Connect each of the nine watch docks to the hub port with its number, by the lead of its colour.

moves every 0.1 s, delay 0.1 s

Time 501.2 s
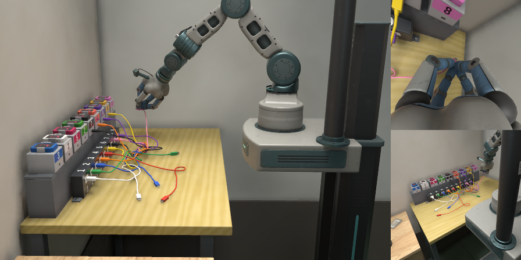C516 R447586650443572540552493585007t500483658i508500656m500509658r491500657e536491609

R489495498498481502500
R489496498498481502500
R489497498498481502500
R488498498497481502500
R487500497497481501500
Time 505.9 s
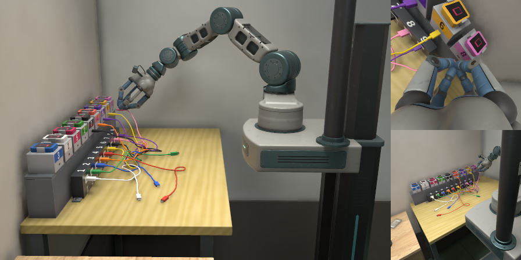C516 R429585645429568480479507598008t500484658i508500656m500511658r491500657e529506634

R494500500500491499500
R495500500500492499500
R496499500500495500500
R496500500500498500500
R496500500
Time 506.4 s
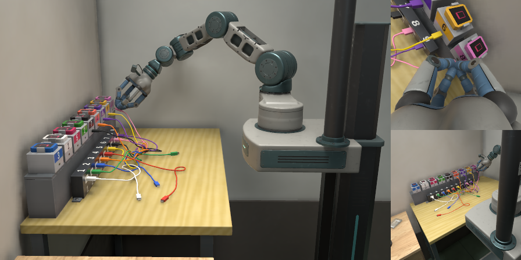C516 R426585645433569472468507594008t500484658i508500656m500511658r491500657e525510637

R497500500
R497500500t500511494m500481489
R497500500t500509495i485500491m500480488r517500490
Rt500503501i497500501m500495499r503500501
hold
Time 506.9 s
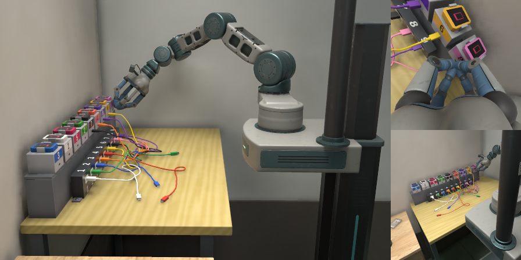C516 R424585645433569471467508594004t500488657i508500656m500510658r491500657e523510637

Rt500504501
R498500500t500508499
Rt500510495i488500493m500484492r514500492
R499500500t500507496i492500496m500489495r509500495
R503501500501502499500t500503496i497500497m500494496r504500496
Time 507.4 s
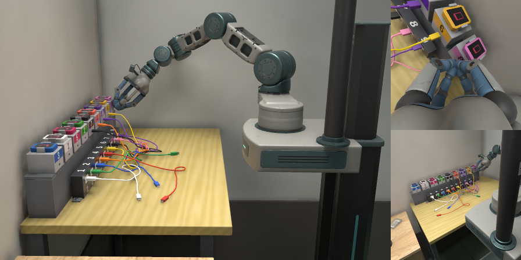C516 R425585645433569471468508594004t500488659i509500659m500511660r491500659e524510637

R508502499502504497500t500497498i506500498m500503497r495500498
R513504497504507495500t500493499i511500499m500508498r490500499
R515507497506510493500m500508498r490500499
R515512496507512491500
R513515497507513490500t500498500
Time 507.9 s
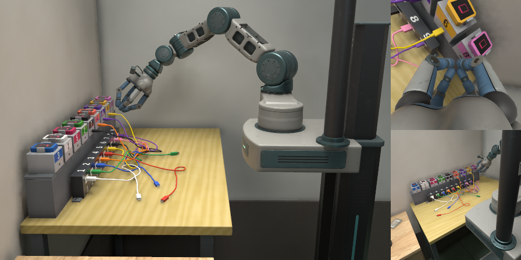C516 R430588645436575484479503598018t500481658i518500657m500518658r482500657e528503630

R510517497507513490500m500501500r499500500e497494479
R507518496507512490500
R506518497506510491500m500499500
R503517497504508493500
R502513499502506496500
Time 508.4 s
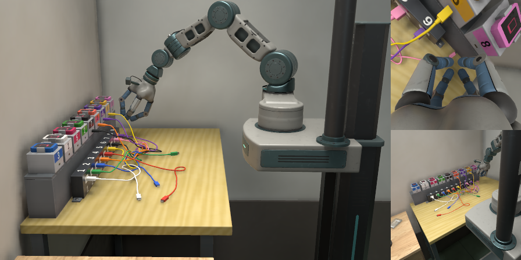C516 R435597644448586505500494600021t500480658i520500658m500520657r480500657e524501621

R501509499502503497500
hold
hold
hold
R496502500500500502500t500501500i499500500
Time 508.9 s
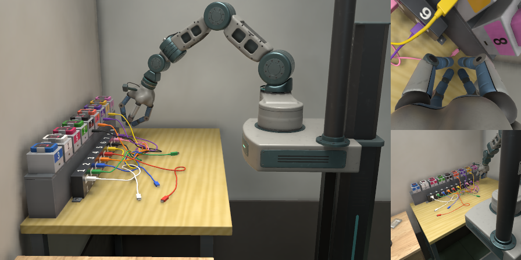C516 R435600644452587509504492600020t500480658i520500658m500519657r480500657e523501620

R492505502501499504500t500504498i494500498m500495498r505500498
R488509504502498508500t500502500i498500500m500498500r502500500
R487511506503497511500t500504499i494500498m500494498r506500498
R488512505503497512500t500506497i490500495m500490495r510500495
R491513505503497512500t500500501i501500501m500501501r499500501
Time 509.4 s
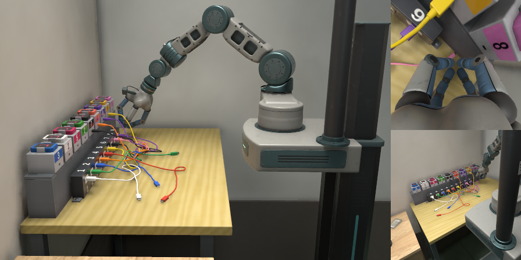C516 R430604645441580510502489599012t500484657i515500656m500515656r484500656e521506622

R494514503502498509500t500498501
R497513503501499506500r495500503
R497510502i503500501
R498508502
R499506500
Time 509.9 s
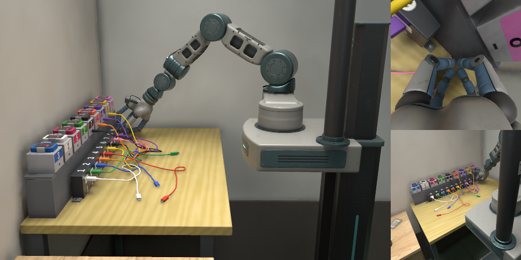C516 R427610647432573510501487599015t500483657i517500658m500517657r483500657e519512624

R500504500
R500503500
R500503500
R500503499
R500502498
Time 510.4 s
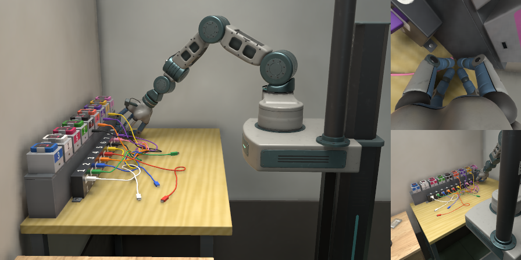C516 R427612647432573510501487599015t500483657i517500657m500517658r483500657e518513625

R499502497
R499502497
R499502497
hold
R500501498
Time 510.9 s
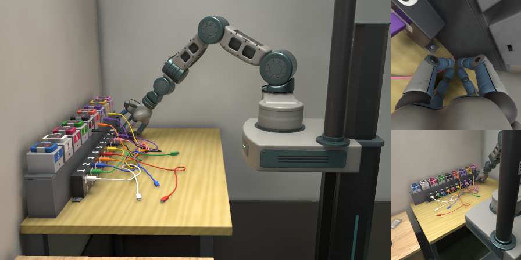C516 R426613646432573510501487599014t500484657i517500657m500517658r483500657e517513624

Rt500498501
hold
hold
hold
Rt500497501
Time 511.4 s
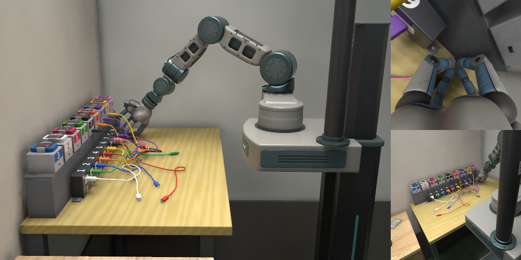C516 R426613645432573510501487599014t500484657i517500657m500517658r483500657e517513624

hold
R500502498
R500503498t500504501i495500500m500495500r505500500
R500504498
R500504500t500501500i495500500m500495500
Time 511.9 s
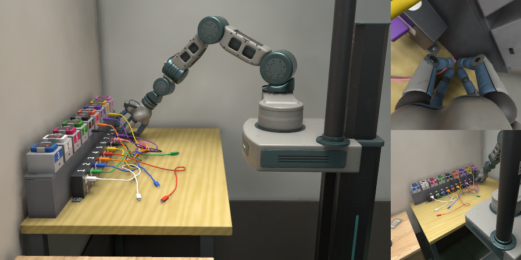C516 R426614644432573510500487599013t500483658i516500657m500515658r485500657e517513623

R500505501i495500500m500495500r505500500
R500506501i495500500m500495500r506500500
R500505501t500500499i495500500m500494500
Ri494500499m500494499r507500499
R499502500t500507497i492500495m500491495r509500495
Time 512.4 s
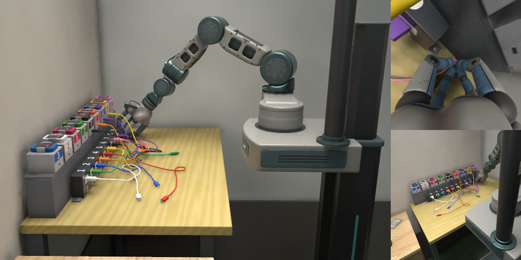C516 R427614645432572510501487599010t500481658i511500659m500511659r488500659e517513624

R499499500t500516492i479500486m500478485r522500486
R499495500t500524486i468500475m500467474r533500475
R500490500t500525485i466500474m500465473r535500473
R502486499i468500475
R504483499t500518490i475500482m500472481r526500482e513492496
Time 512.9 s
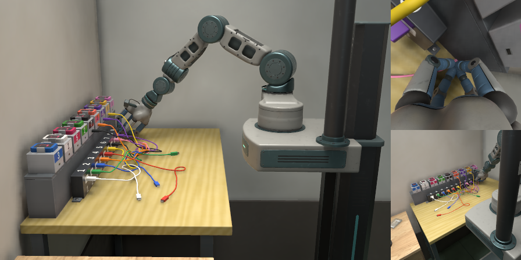C516 R427611644432573510501487599006t500484657i508500656m500509658r491500657e518511623

R506483499t500516491i477500485m500475483r523500485e514491496
R507485499e511489497
R505490498r524500484
R502495499t500518490i475500483m500473481r525500483
R501498500t500519489i474500481m500471479r527500481
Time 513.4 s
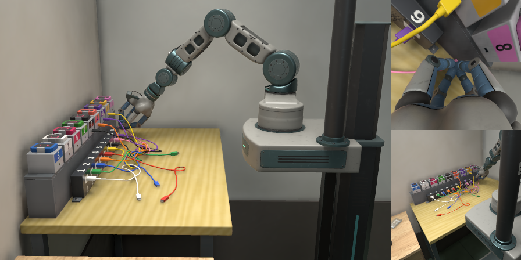C516 R429604644432573510501487599006t500484657i508500657m500510658r491500657e523507622

R500499500
Rm500471480
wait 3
R500501501500498501500
R500503501500495501500
R501508503500492500500
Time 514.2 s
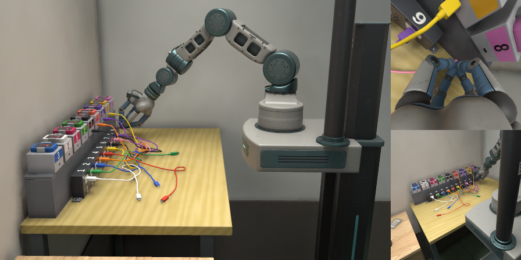C516 R429604644431572509499487599006t500484657i508500656m500510658r491500657e523507623

R502512503500489500500
R502515503500488500500
R502516504500488500500
R500514502500490500500
R500511502500493500500
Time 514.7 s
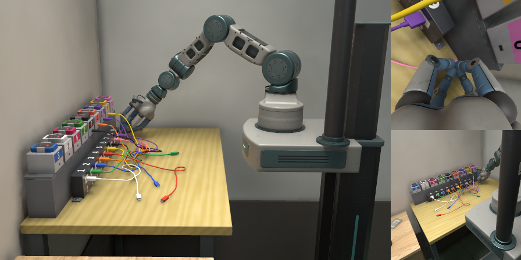C516 R430611645431573495480487597006t500484657i508500656m500510658r491500657e522515631

R500507500500495500500
R500505501i475500482m500472480r526500482
R500502500t500514492i482500488m500479486r519500487
Rt500505497i497500496m500495495r504500496
Rt500499500i508500500m500506499r493500500
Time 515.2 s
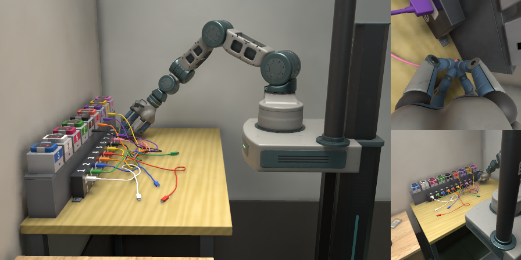C516 R430614645432573491474487596007t500484657i508500657m500510658r491500657e522517633

Rt500498501i509500501m500507500r492500501
Rr492500501
Rr494500501
Rt500499500
Rt500499500
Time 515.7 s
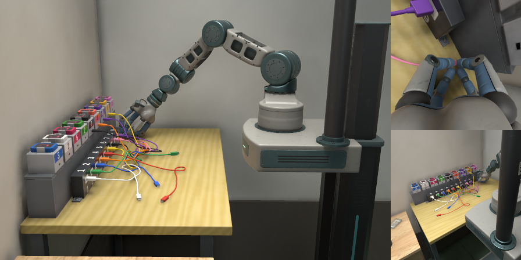C516 R430614645432572491474487596015t500483658i517500657m500517658r484500656e522517633

Rr496500502
R500500500
Rr495500502
Rt500501500r495500502
Rr495500502
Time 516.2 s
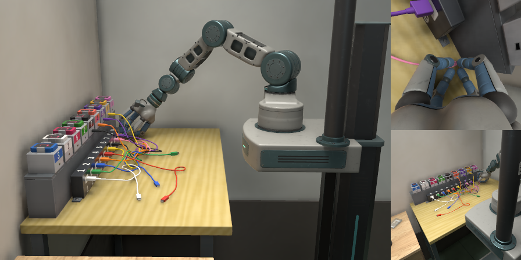C516 R430614645432572491474487596016t500482658i517500657m500517658r483500657e522517633

hold
R500501500500501500500r495500503
R500500499500506500500
R501500499500513500500r494500503
R501501498500516499500
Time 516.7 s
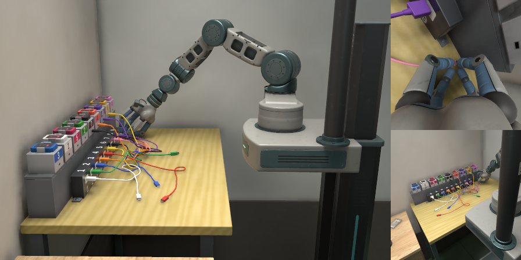C516 R430613645431572498483487598015t500483658i517500657m500517658r483500657e521515630

R500501498500517499500
R500501498500517499500
R500502498501516499500e495496479
R500502498501510499500
R500502498t500505500i495500500m500495500r502500502
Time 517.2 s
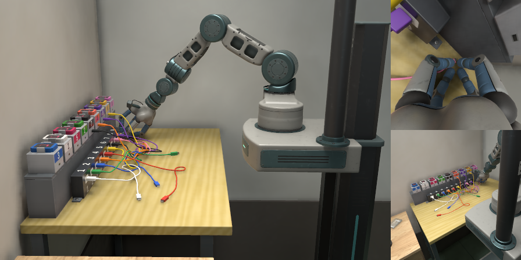C516 R431614645434573516508486599015t500483658i517500657m500517658r483500657e519512621

R499503499r504500501
R499503499t500501500m500495500r504500501
R499504500i495500500m500494500r506500500
R499505500i495500500m500495500r507500499
R499505499i495500500m500494500r507500499
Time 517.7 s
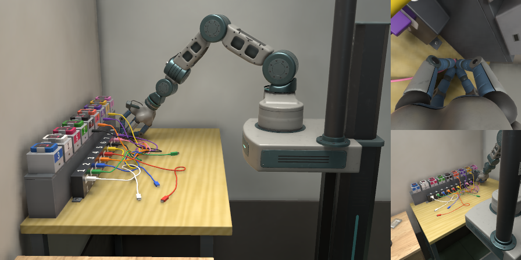C516 R431614645434573516509486599009t500484658i512500658m500512658r487500659e519512621

Ri494500499m500494499r507500498
R499504499t500510495i487500492m500485491r516500491
R499502499t500518490i474500482m500473481r528500481
R499498499t500525484i466500472m500464471r537500471
R499493499500500500500i467500475m500465473r535500473
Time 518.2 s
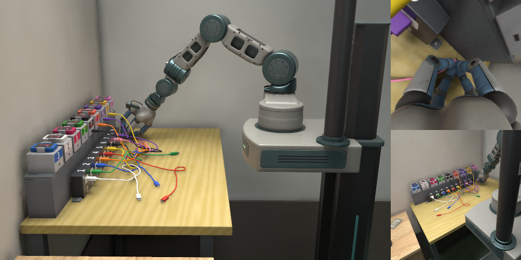C516 R431614645434574516509486599007t500484658i508500657m500509658r490500658e519511621

R500487500t500523486i471500478m500469476r532500476
R501484500t500517490i479500486m500476484r523500484
R502483499t500513493i486500491m500483489r517500490
R502484498
R502488499
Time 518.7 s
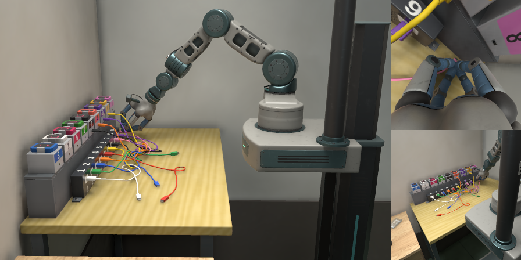C516 R431606645434573516509486599008t500483658i508500657m500510658r491500657e522506619

R501492500
hold
hold
hold
R500494500
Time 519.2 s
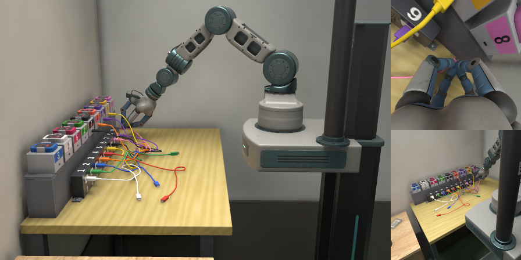C516 R432604645434573516509486599008t500483658i508500657m500510658r491500657e523505619

R500487500499498501500
R501478500498497501500
R503471502497495501500
R505465502496491502500
R507465503494489503500t500514493i483500490m500480488r519500489
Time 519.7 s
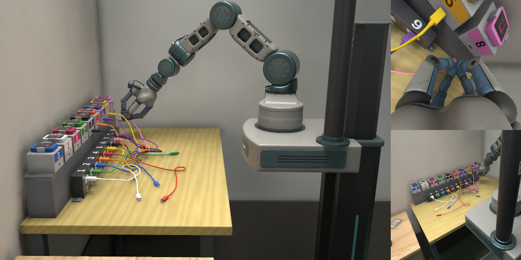C516 R433592645432573508502490600008t500483658i508500657m500510658r491500657e530499621

R506472502492487504500t500516491i480500487m500477485r522500486
R504481501492486503500t500519489i477500484m500474482r525500483
R499490502493488503500t500521488i474500482m500471480r528500480
R494497503494490502500t500523486i471500479m500468477r531500477
R489504502495492501500t500525484i469500476m500465474r534500474
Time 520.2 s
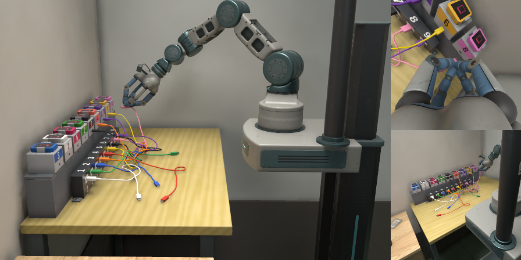C516 R433583645429569485481502598007t500483658i508500656m500510658r491500657e534501631

R486507501497495501500t500523486i472500479m500468477r531500477
R488506500t500518491i480500487m500476485r523500485
R493503500t500513494i486500492m500483490r516500491
R497501500
hold
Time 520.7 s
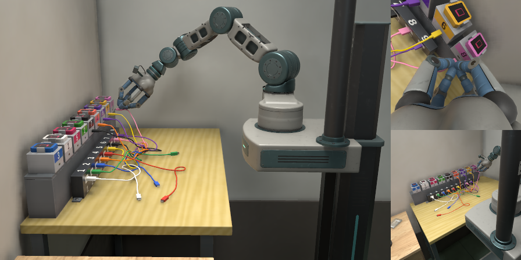C516 R428585645429568480476505597008t500483658i508500657m500510658r491500657e529505634

Rt500513493r517500490
R500500500
hold
R498501500499499500500
R497501501498498501500
R496500501499498501500
R497500500
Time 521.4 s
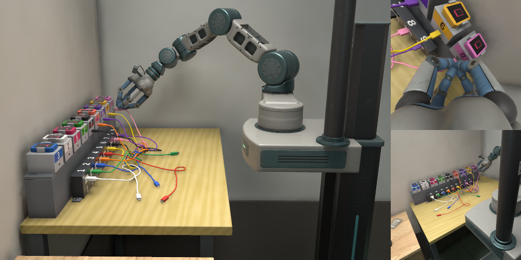C516 R427585645429567477475506597008t500483658i508500657m500510658r491500657e528507635

R497499499
R498500500
R497500500
R497500500t500515492i482500489m500478487r520500488
Rt500518490i479500486m500475484r524500484
